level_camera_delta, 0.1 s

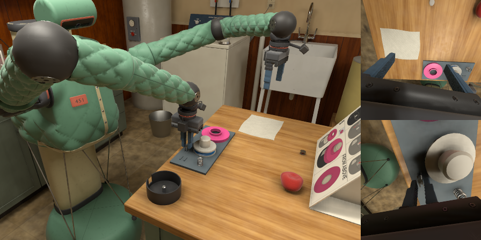R 24 556 862, 0 100 0, 87 0 -50, 16. L 354 338 962, 0 100 0, -63 0 -78, 110. Camera 1375, 0 46 89, 100 0 0

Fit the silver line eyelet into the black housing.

R500510500500500500500 L500500500500500500500
